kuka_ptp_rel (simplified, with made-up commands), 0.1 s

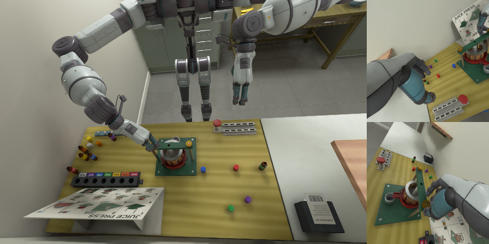R joints 89 53 -87 93 100 -53 -26, 713 -206 235, 0 -1 -100, 49 87 -1, 26, tips 19 40 154, 34 103 155, 8 70 157. L joints 114 64 -103 133 62 -74 74, 549 205 351, 1 0 -100, -100 1 -1, 59, tips 21 -18 153, 34 -98 155, 9 -98 155. Torso joints 571. Base. Camera 1045 54 899, -55 -12 -82, -2 99 -13

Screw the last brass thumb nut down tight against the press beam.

R: PTP_REL {A1 0.62, A2 0.61, A3 -1.41, A4 2.39, A5 -6.47, A6 1.26, A7 11.16}
R: GRIP(9.2)
R: SET_thumb({thumb_x 1.2, thumb_y 10.2, thumb_z -3.0})
R: SET_index({index_x 0.0, index_y -5.1, index_z 0.1})
R: SET_middle({middle_x -0.7, middle_y -5.2, middle_z -1.7})
L: PTP_REL {A1 -0.26, A2 -0.02, A3 -0.17, A4 0.03, A5 -0.12, A6 0.08, A7 0.10}
L: GRIP(59.3)
SET_torso({t1 1.3})
